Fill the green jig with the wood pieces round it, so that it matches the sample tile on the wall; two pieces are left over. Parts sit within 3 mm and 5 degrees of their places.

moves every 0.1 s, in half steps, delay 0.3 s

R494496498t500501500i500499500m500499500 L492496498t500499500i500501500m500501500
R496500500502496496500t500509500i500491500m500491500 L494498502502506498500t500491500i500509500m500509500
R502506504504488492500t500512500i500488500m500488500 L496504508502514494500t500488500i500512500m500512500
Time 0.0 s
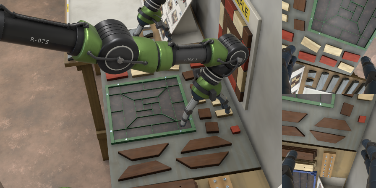C544 R534723456500600500593500537126t500425646i512574647m488574647e473637435 L494723555500600500407500463126t500575645i512426647m488426647e434635536

R498520506503470488500t500511500i500489500m500489500 L493512516504534492500t500489500i500511500m500511500
R494528508503450486500t500510499i500490499m500490499 L483518525504556494500t500489500i500511500m500511500
R478536507499432488500t500511500i500489500m500489500 L472522532502576498500t500489500i500511500m500511500
R462536504498420492500t500511500i500489500m500489500 L462522534502590504500t500489500i500511500m500511500
R444534499494412500500t500512500i500488500m500488500 L462522536502596506500t500489500i500511500m500511500
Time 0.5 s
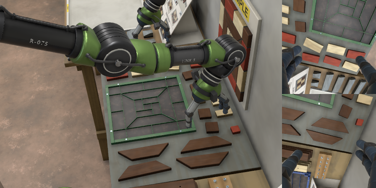C544 R535727457506600503585494552105t500438646i512560647m488560647e470642435 L494726558503600501402504481105t500562646i512439647m488439647e432639535

R434528494490410507500t500511500i500489500m500489500 L468522534502598506500t500489500i500511500m500511500
R427524492490410509500t500511500i500489500m500489500 L480522531502598504500t500489500i500511500m500511500
R428522494492410508500t500501500i500499500m500499500 L487522527502600502500t500489500i500511500m500511500
R430520498494410506500t500508499i500493499m500493499 L495520520502600502500t500496500i500503500m500503500
R436516503496410502500t500504500i500496500m500496500 L501518514502600500500t500486498i500511499m500511499
